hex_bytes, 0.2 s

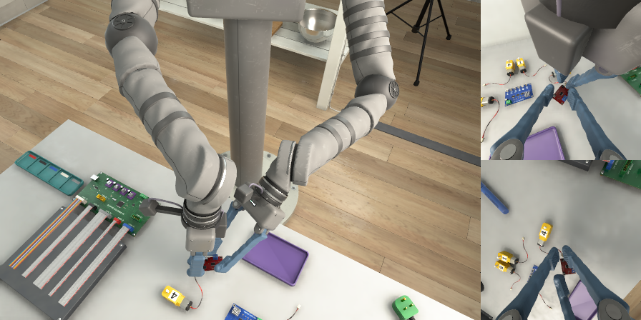R -97 667 247, -16 97 -20, -7 19 98, 8. L -55 665 263, -62 58 -53, -56 16 82, 30. Camera 724, -1 79 61, 100 1 0

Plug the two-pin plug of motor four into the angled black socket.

81780481A80C7BA7D4ED6800800800800800800D49
